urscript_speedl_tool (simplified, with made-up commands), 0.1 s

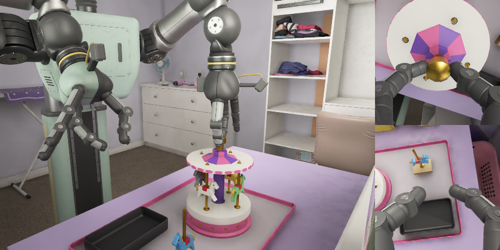R -129 128 446, 48 77 -42, -67 1 -74, 26, tips 0 -23 145, 23 101 131, 0 21 147, -23 101 131. L 75 165 589, 2 100 -1, -31 0 -95, 21, tips 0 22 144, 23 -89 140, 0 -17 145, -23 -82 143. Camera 373, 0 23 97, 100 0 0

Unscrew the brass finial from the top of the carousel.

right: speedl(in_tool([0.000, 0.000, 0.000, 0.00, 0.00, 0.00]), a=5)
right: rq_move(203)
right: set_thumb([0.000, 0.000, 0.000])
right: set_index([0.000, 0.000, 0.000])
right: set_middle([0.000, 0.000, 0.000])
right: set_ring([0.000, 0.000, 0.000])
left: speedl(in_tool([-0.007, -0.003, -0.001, 0.04, 0.00, -2.12]), a=5)
left: rq_move(242)
left: set_thumb([0.000, 0.010, 0.010])
left: set_index([0.000, 0.000, 0.000])
left: set_middle([0.000, 0.000, 0.000])
left: set_ring([0.000, 0.000, 0.000])
